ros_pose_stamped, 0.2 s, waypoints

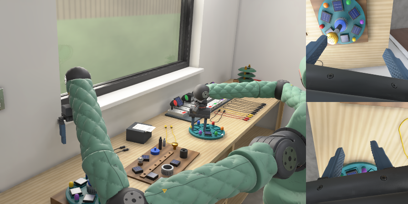R 711 -46 110, 0 -1 -100, 75 66 0, 52. L 546 715 310, 0 0 -100, 0 100 0, 110. Base. Camera -465 1154 804, 76 -57 -31, -59 -81 4
right_pose: {position: {x: 0.7110, y: -0.0462, z: 0.1101}, orientation: {x: 0.415, y: 0.910, z: -0.003, w: 0.004}}
right_gripper: {position: 0.0519}
left_pose: {position: {x: 0.5458, y: 0.7150, z: 0.3096}, orientation: {x: 0.001, y: -1.000, z: 0.000, w: 0.001}}
left_gripper: {position: 0.1100}
base: {forward: 0.0000, left: 0.0000, turn_left: 0.000}

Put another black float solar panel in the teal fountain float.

right_pose: {position: {x: 0.6715, y: 0.0519, z: 0.1008}, orientation: {x: 0.465, y: 0.885, z: -0.003, w: 0.000}}
left_pose: {position: {x: 0.5457, y: 0.7151, z: 0.3095}, orientation: {x: 0.001, y: -1.000, z: -0.001, w: 0.000}}
base: {forward: 0.0000, left: 0.0005, turn_left: 0.001}
